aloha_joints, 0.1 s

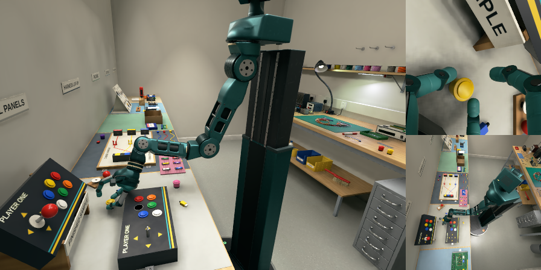R joints 15 15 87 31 -79 54, 598 -89 42, 63 -26 -73, 2 -94 34, 51, tips 0 -34 152, 29 17 152, -29 17 153. Torso joints 753. Base. Camera 639 679 553, -48 -81 -33, -87 50 4
[0.253, 0.262, 1.512, 0.549, -1.382, 0.950, 0.35, 0.000, -0.034, 0.152, 0.029, 0.017, 0.152, -0.029, 0.017, 0.153, 0.753, 0.000, 0.000, 0.000]

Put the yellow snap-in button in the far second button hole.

[0.253, 0.262, 1.506, 0.550, -1.375, 0.946, 0.35, 0.000, -0.034, 0.152, 0.029, 0.017, 0.152, -0.029, 0.017, 0.152, 0.753, 0.000, 0.000, 0.000]
